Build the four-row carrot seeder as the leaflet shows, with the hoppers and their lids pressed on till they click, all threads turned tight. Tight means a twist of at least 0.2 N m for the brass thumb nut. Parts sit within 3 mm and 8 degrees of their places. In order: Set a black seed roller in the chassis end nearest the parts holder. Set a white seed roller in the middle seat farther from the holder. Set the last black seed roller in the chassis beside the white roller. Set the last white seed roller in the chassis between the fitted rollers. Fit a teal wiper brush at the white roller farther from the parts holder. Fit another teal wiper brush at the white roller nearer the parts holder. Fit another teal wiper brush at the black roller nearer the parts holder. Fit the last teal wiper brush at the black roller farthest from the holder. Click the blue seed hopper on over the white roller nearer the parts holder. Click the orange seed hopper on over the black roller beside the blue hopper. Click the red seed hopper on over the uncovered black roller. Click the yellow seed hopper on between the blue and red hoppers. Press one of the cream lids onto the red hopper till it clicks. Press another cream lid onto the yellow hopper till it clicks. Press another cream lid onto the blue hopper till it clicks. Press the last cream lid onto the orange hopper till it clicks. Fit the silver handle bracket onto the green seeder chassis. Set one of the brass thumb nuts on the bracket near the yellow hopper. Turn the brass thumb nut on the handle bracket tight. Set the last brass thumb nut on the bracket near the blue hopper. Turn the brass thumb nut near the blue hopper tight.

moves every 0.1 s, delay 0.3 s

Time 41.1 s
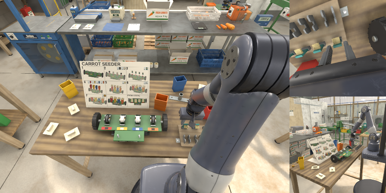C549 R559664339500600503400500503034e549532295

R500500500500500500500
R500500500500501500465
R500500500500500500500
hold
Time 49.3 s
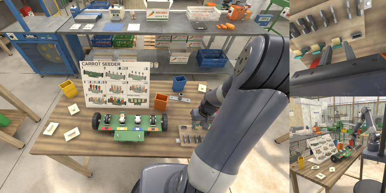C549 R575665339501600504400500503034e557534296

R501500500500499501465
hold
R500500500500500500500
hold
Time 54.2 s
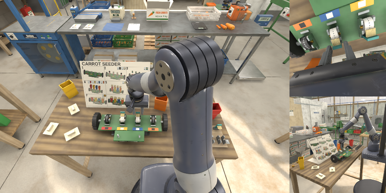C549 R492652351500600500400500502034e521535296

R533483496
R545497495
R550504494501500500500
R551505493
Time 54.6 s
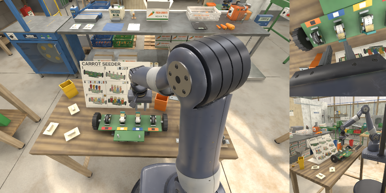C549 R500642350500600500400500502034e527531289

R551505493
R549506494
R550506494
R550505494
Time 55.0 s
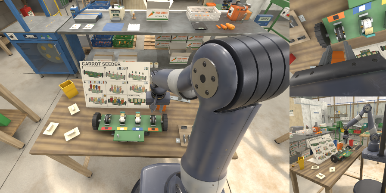C549 R522644347500600501400500502034e535529285

R551505494501500500500
R550506494
R549505495
R551506494
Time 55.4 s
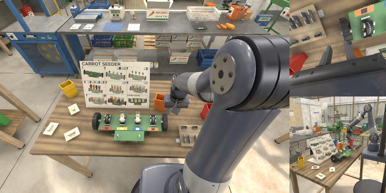C549 R544647345499600501400499502034e542528284

R551506494501500499500
R550505495
R550505495
R551506495
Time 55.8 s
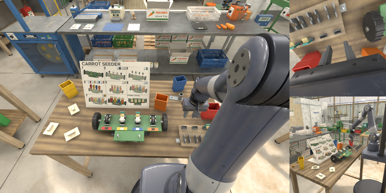C549 R566650342499600502400499502034e549529285

R550506495
R549506495501500500500
R546508495
R540511496
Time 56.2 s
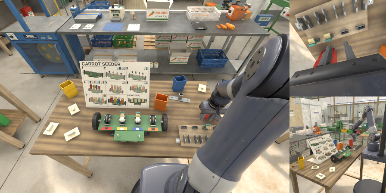C549 R588652339500600503400500502034e558532288

R526515498
R512517499
R503511499
hold
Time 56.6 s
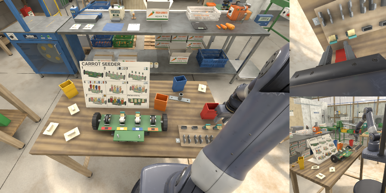C549 R605657338499600503400499502034e568536292

hold
hold
hold
hold
R499500500
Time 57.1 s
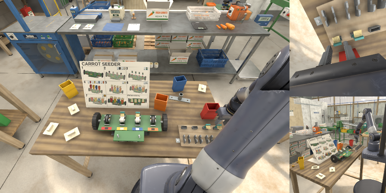C549 R606660337500600503400500502034e570537293

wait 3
R500505499
R500510499
R500512499
R500510499
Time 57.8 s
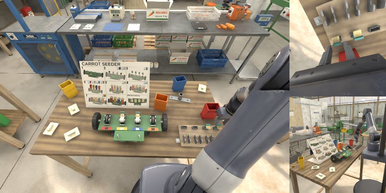C549 R606661337500600503400500502034e571537294

R500506500
hold
hold
R500499499500501500465
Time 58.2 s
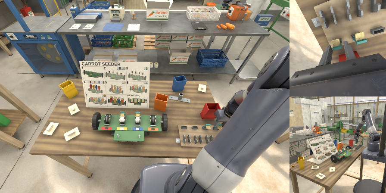C549 R606666337500600503400500502034e572539296

hold
hold
hold
hold
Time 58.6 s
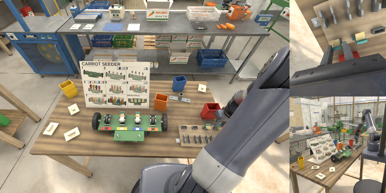C549 R606666337500600503400500503023e572539296

hold
R500490500
R499478500
R494465500
R487458501
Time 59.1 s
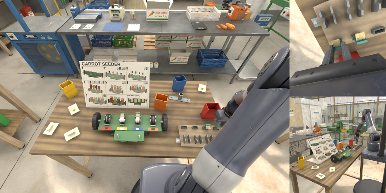C549 R606664337500600503400500503022e572539295

R473465503
R460477505
R453487506499499500500
R449494506
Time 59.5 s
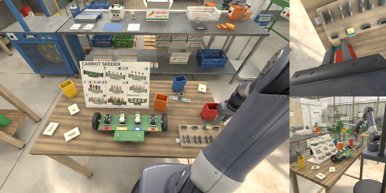C549 R599648338500600503400500503022e562532287

R448497506
R449497506
R448498507
R448498507499500500500
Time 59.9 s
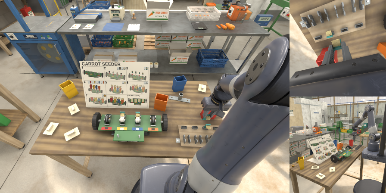C549 R578644341501600502400501502022e551528283

R448497507
R448497507
R448497507
R449497507499500501500
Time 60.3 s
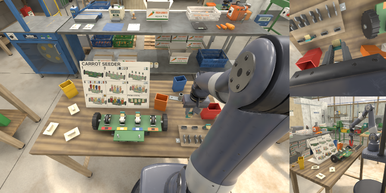C549 R555643344501600501400501502022e544527281

R449497507
R449497507
R453500507
R458504506
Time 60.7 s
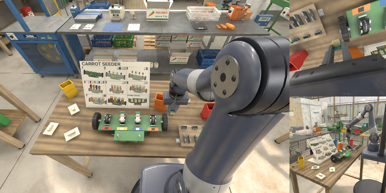C549 R531642347501600500400501502022e538528283

R473511504
R487516502
R497511501
hold
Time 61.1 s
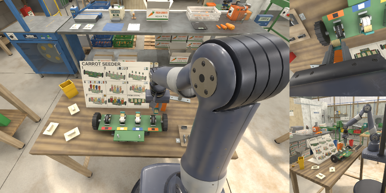C549 R514644350501600500400501502022e532530288

R501500500
hold
R501500499499500500500
hold
R501502500
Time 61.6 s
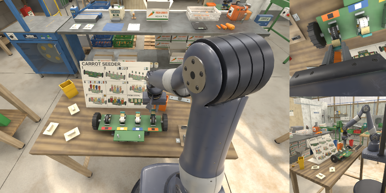C549 R513647350500600500400500502022e531531290

R501507500
R501510499
R501510499
R501509500
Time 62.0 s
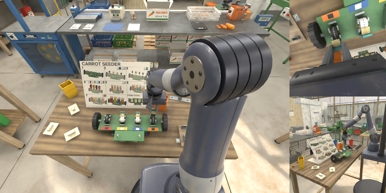C549 R513648350500600500400500502022e530531291

R501508500
R500506499
hold
hold
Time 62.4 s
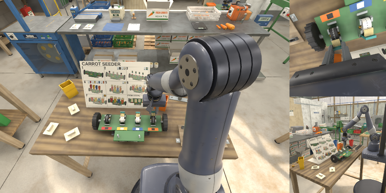C549 R513652350500600499400500502022e530533294

R500501499500500500512
hold
hold
hold
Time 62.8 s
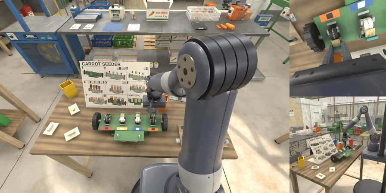C549 R513653350500600500400500502023e529533295

R501495500
R501487500
R505478499
R512473497
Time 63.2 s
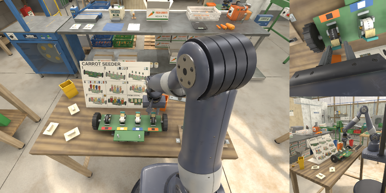C549 R513653350500600500400500502034e530533294

R524478496
R537492494
R545503492501501500500
R548507492
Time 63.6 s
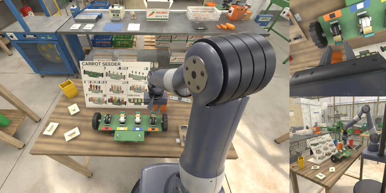C549 R516644350500600500400500502034e534529287

R548508492
R549508492
R548508492501500500500
R547508492
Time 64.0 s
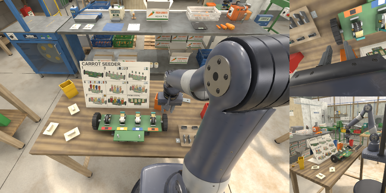C549 R536645347500600501400500503034e540528284

R547508492
R549508492501499499500
R549508492
R548508492
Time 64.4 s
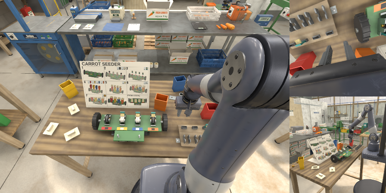C549 R557649343499600502400499503034e547529285

R546510493
R543513494501500500500
R533516495
R517518497
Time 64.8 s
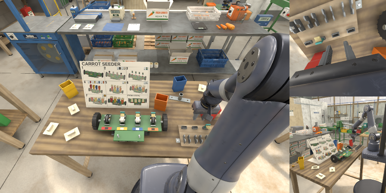C549 R579652339500600503400500502034e555531288

R505514499
R501506499
hold
hold
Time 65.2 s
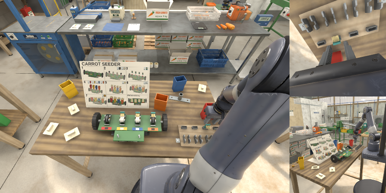C549 R590660338499600503400499502034e562534292

hold
R499505500
R499510501
R500512501
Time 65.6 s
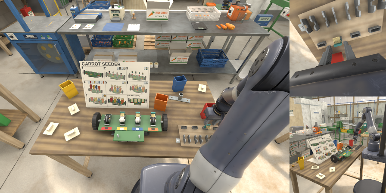C549 R591660337500600503400500502034e563534292

R500510500501501499500
R500506499
R500501500500500500500
hold
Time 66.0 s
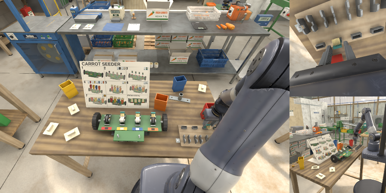C549 R590665338500600504400500503034e564536296

R500500500500500500465
hold
hold
hold
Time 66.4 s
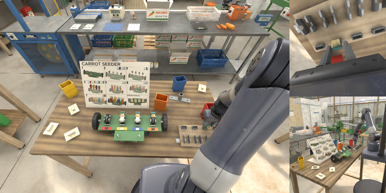C549 R590666338500600504400500503029e565536296

hold
hold
R500489499
R499477499
R493463499
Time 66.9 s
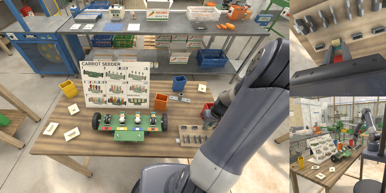C549 R590666338500600504400500503022e565536296

R485457498
R470465496
R456480494
R449489494
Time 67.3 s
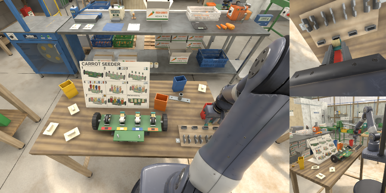C549 R587651338501600504400501503022e557530286

R448495493499500501500
R447497493
R446497493
R447497493
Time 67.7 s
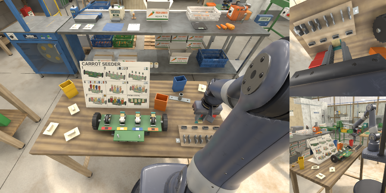C549 R566645335501600503400501503022e546526276

R447498494499500500500
R446497495
R446497497
R446497500
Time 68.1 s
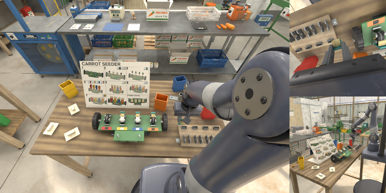C549 R542643333501600503400501503022e541525271

R446497503
R446497506
R446497509499500501500
R446497513
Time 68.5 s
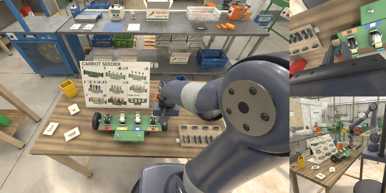C549 R518642332501600502400501503022e536525272

R447497515
R449497516
R449497516
R448497517499500501500
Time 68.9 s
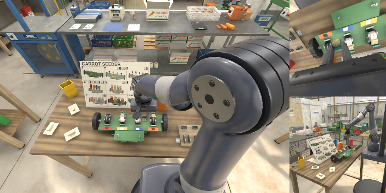C549 R495640337501600501400501503022e528528280

R448497517
R448497517
R450498516
R454505514
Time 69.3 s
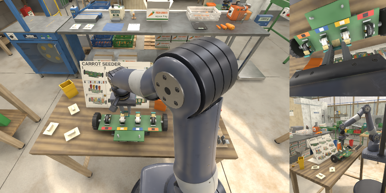C549 R471639345501600500400501503022e516534289

R462514512
R477519507
R492520503
R499512500
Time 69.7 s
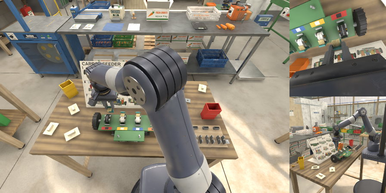C549 R451642351501600500400501503022e503542297

R501504499
hold
hold
hold
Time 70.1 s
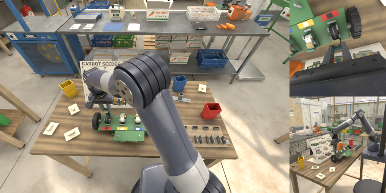C549 R449647352500600500400500503022e500545299

hold
R502499500
hold
R502499499
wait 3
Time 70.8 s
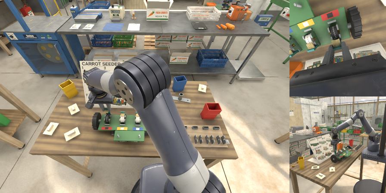C549 R449647352500600500400500503022e500545299

R501504499499499500500
R501508499
R501510499
R501510499
R501509500
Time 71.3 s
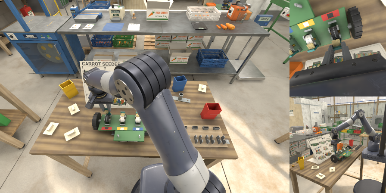C549 R449649352500600499400500502022e500546300

R501507500
hold
hold
R501501499501500500512
